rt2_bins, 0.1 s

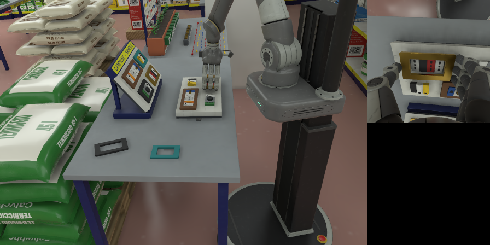R 235 -394 70, 5 -8 -100, 26 96 -6, 127, tips 0 -79 176, 30 72 178, 0 71 178, -30 72 178. Base. Camera 567 1040 773, -10 -83 -55, -98 16 -7

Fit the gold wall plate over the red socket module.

0 128 128 126 131 132 128 66 128 128 128 128 128 128 128 128 128 128 128 128 128 128 128
